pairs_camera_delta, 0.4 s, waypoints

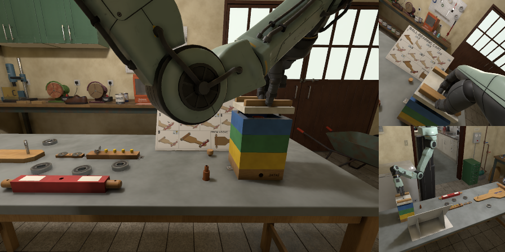R 236 -84 519, -4 94 34, 3 -34 94, 17, tips 19 42 150, 28 77 150, 5 78 149, -13 49 79. Camera 325, 1 -96 -26

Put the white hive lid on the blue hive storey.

position x=+0 y=+10 z=+2 rotation rx=+0.3 ry=+0.0 rz=+0.2 grip=-15 thumb thumb_x=+0 thumb_y=+21 thumb_z=-7 index index_x=+0 index_y=-10 index_z=-3 middle middle_x=+1 middle_y=-11 middle_z=-5 ring ring_x=+0 ring_y=+0 ring_z=+0
